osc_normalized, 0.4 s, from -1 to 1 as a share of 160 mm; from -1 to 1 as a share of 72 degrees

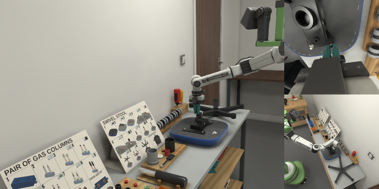R 899 -215 127, 0 0 -100, 100 -1 0, 10. Base. Camera 266 1416 729, 54 -81 -25, -84 -54 -6

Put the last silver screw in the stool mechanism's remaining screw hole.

[-0.014, -0.028, -0.015, 0.002, -0.001, 0.001, 1.00, 0.000, 0.000, 0.000]
